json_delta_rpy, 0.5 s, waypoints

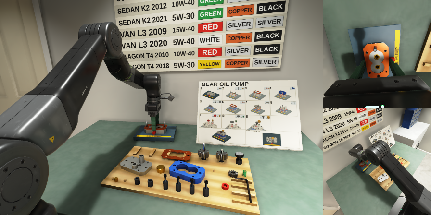R 763 -44 55, 0 1 -100, -100 -8 0, 68. Base. Camera -94 -308 410, 93 25 -28, 24 -97 -5

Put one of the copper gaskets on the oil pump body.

{"arm": {"position": {"x": 0.3, "y": 0.0, "z": 0.4}, "rotation": {"roll": 0.0, "pitch": 0.0, "yaw": -0.5}, "grip": 0.75}, "base": {"forward": 0.1, "left": 0.0, "turn_left": 0.0}}
